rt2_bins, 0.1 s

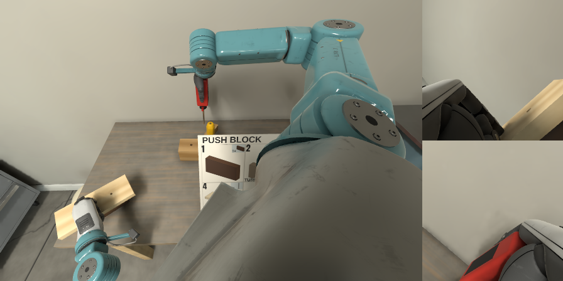R 417 -481 270, 0 -1 -100, 57 -82 0, 35, tips 16 23 124, 20 73 125, 3 73 125. L 507 -13 94, 68 -19 -71, -68 19 -71, 0, tips 21 -44 81, 17 -49 125, 6 -43 74. Base. Head -55 49. Camera 89 -64 629, 37 -54 -76, -82 -57 0

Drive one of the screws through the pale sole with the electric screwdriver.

0 128 121 117 128 128 128 202 127 128 128 128 128 128 128 128 128 128 128 128 128 128 128 255 128 128 128 129 129 127 128 128 128 128 128 128 128 128
